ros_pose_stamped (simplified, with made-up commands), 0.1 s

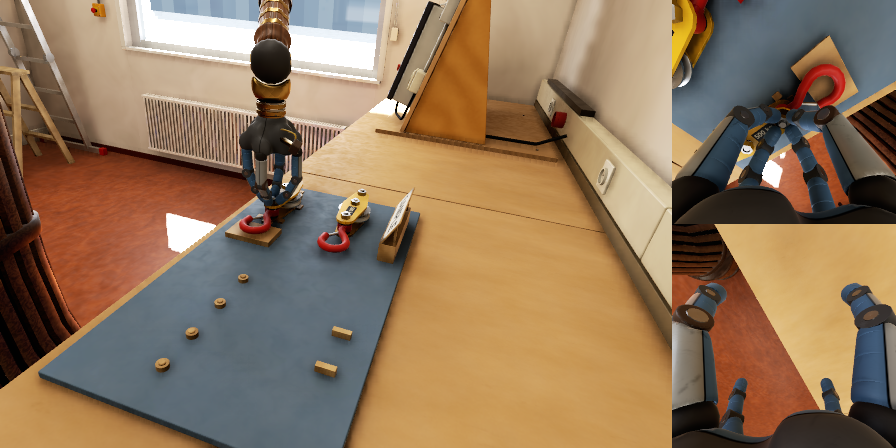R 353 -670 1252, 1 -1 -100, 17 -99 1, 195, tips 0 -110 179, 109 0 179, 0 109 179, -109 0 179. L 531 217 1031, 1 0 -100, -6 -100 0, 18, tips 0 18 179, 20 0 179, 0 -20 179, -16 0 180. Base. Camera 771 -603 1416, -9 88 -47, 99 15 8
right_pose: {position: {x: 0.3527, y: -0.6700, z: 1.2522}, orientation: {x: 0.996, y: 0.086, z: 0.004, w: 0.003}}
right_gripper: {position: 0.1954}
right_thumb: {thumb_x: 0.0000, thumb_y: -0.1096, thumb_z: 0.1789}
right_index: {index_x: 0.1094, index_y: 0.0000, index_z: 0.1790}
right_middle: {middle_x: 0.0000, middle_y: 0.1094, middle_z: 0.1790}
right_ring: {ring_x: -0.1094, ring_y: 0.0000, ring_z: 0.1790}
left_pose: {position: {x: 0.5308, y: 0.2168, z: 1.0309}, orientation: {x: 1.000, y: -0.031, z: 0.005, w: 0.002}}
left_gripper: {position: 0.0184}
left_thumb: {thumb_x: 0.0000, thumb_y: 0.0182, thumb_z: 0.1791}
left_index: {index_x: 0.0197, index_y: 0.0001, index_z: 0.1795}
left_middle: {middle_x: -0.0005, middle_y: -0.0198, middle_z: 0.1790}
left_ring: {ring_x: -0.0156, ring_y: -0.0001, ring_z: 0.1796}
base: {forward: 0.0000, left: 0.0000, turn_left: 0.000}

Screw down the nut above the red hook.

right_pose: {position: {x: 0.3529, y: -0.6700, z: 1.2521}, orientation: {x: 0.996, y: 0.086, z: 0.004, w: 0.004}}
left_pose: {position: {x: 0.5311, y: 0.2170, z: 1.0301}, orientation: {x: 1.000, y: -0.031, z: 0.005, w: 0.002}}
left_gripper: {position: 0.0002}
left_thumb: {thumb_x: 0.0000, thumb_y: 0.0071, thumb_z: 0.1737}
left_index: {index_x: 0.0020, index_y: 0.0001, index_z: 0.1706}
left_middle: {middle_x: -0.0004, middle_y: -0.0026, middle_z: 0.1711}
left_ring: {ring_x: -0.0037, ring_y: 0.0000, ring_z: 0.1716}
base: {forward: 0.0001, left: 0.0001, turn_left: 0.000}
